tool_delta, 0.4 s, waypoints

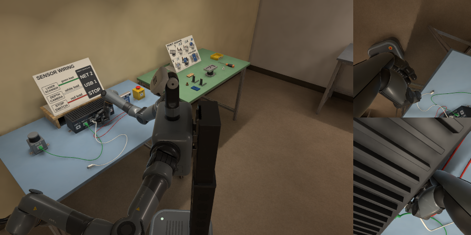R -579 1043 1349, -70 27 -66, 27 96 10, 4, tips 16 37 124, 25 59 125, 6 56 125, -14 43 56. L -522 867 564, -21 25 95, -26 -95 19, 26, tips 17 -25 123, 25 -68 125, 6 -68 125, -13 -40 66. Base. Camera 1091, 0 60 80, 100 0 0

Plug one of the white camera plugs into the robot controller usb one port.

R508499500500500500496t505530486i499483493m500485492r500499501 L500500500t500500500i500501500m500500500r500500500 B500500500
